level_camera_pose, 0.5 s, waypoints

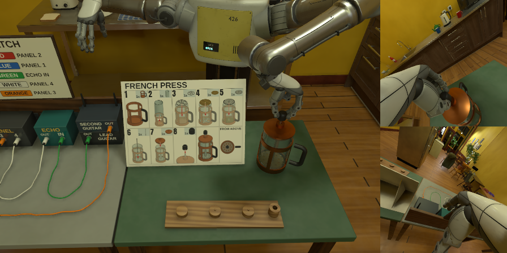R -346 478 1008, 0 100 0, -30 0 -95, 104, tips 9 -10 133, 25 112 135, 7 113 135, -11 113 131. L 274 573 691, 0 100 -1, -99 0 -11, 18, tips 16 -34 133, 26 -67 135, 7 -70 135, -11 -47 60. Base. Camera 803, -1 67 74, 100 2 0
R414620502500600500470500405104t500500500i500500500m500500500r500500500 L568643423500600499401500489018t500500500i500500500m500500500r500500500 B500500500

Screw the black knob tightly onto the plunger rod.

R414619502 L569643423500600499465499406003t495466485i497513495m499522490
